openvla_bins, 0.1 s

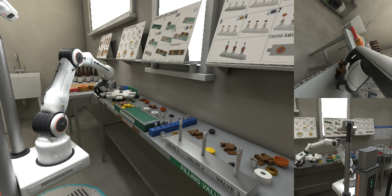R -399 -9 1443, 16 82 55, -88 -13 45, 20, tips 24 37 154, 24 96 156, 9 61 96, -14 57 86, -30 57 77. Base. Camera 364, 1 -97 -25

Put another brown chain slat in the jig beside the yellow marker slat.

128 127 128 128 128 128 9 129 129 127 129 127 127 128 128 128 128 128 127 128 129 127 128 128 128
